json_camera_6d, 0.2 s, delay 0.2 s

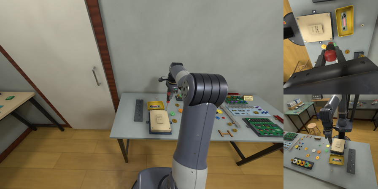R 212 11 725, 0 77 64, -16 -64 76, 32. Base. Camera 1505, 0 -77 -64
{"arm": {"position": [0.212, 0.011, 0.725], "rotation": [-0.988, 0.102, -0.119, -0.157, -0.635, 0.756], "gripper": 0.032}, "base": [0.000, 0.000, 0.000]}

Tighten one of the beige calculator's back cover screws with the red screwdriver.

{"arm": {"position": [0.212, 0.019, 0.731], "rotation": [-0.991, -0.083, 0.104, 0.133, -0.638, 0.759], "gripper": 0.023}, "base": [0.000, 0.000, 0.000]}
